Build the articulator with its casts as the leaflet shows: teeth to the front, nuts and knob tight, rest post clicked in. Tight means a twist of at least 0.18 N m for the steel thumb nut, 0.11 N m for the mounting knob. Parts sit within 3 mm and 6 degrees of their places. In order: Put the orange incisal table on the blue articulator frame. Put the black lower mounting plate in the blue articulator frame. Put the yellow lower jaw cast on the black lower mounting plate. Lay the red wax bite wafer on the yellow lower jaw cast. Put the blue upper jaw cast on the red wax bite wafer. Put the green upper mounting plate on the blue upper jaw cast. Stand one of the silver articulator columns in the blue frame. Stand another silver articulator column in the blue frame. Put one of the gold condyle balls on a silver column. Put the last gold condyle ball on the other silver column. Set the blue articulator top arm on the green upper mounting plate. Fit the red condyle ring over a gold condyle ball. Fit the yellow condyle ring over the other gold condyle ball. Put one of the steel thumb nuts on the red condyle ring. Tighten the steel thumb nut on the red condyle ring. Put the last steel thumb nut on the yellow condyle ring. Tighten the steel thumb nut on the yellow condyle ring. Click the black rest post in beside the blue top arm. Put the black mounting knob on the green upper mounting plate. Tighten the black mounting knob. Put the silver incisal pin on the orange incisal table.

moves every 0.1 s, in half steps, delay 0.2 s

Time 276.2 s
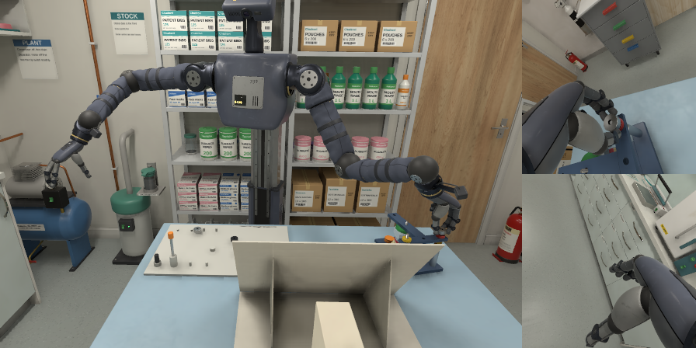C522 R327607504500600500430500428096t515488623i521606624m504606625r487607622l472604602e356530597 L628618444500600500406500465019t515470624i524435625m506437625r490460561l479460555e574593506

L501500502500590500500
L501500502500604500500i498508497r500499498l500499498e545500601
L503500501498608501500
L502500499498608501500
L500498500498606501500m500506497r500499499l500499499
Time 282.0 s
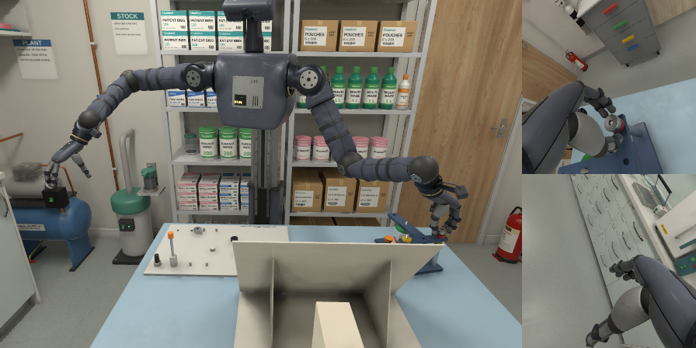C522 R327607504500600500430500428096t515488623i521606624m504606625r487607622l472604602e356530597 L628618444501600500407500464033t515477624i524429625m506429625r490459567l479461560e577592508

hold
Lt500492500i500507500m500508500
L503500501t500489500i500510500m500511500
L503498501500502500500t500490500i500510500m500511500
Lt500497499i500499500m500499499r500500499l500500499
L500500500500504500500t501490496i499501498m500501497r500500497l500500498
Lt502483494i498505498m500504497l501500497
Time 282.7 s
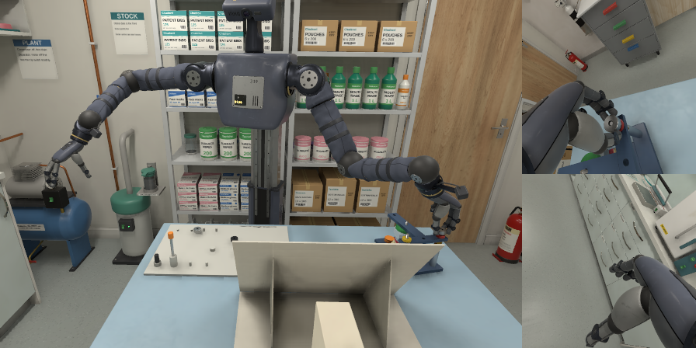C522 R327607504500600500430500428096t515488623i521606624m504606625r487607622l472604602e356530597 L628618444501600500407500464021t515472625i524436626m506437626r490459567l479461560e577592508

L500500500500502500500i499506498m500506498r500500497
L503498501500504500500t501483495i499508498m500507498r500500497l501499497
L503498501500510500500m500508498r500500497
L503498501500520500500i499508498r500500497l500500498
L503498501500544500500r500500497l500500498
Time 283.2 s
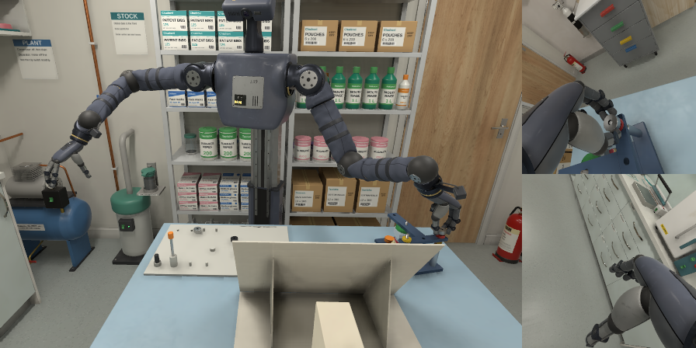C522 R327607504500600500430500428096t515488623i521606624m504606625r487607622l472604602e356530597 L628618444500600500406500466020t516470624i524435625m506436624r490460563l479461557e577592508

L503500501500576500500m500506497l500500498e533506578
L503500501500598500500r500499497l500499498
L503498501500606500500
L503498501498606501500
L502498499498606501500m500506498r500499499l500499499e557462582
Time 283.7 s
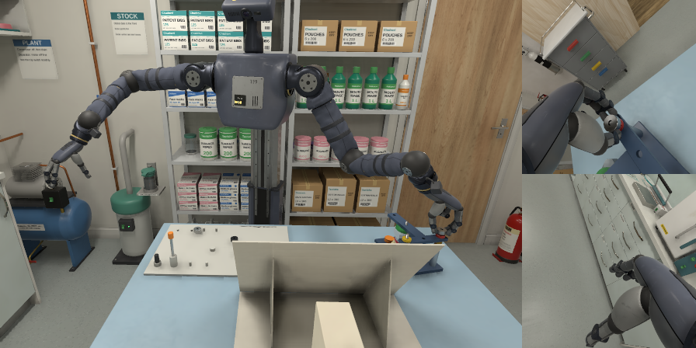C522 R327607504500600500430500428096t515488623i521606624m504606625r487607622l472604602e356530597 L628618444500600501400500508019t516471624i524436625m506437624r490460559l479460553e583593523

L500498500498606501500
L500498500498604501500
L502498499498604501500t500483495r499499499
L502498499498606501500e552444501
L500498500498606501500
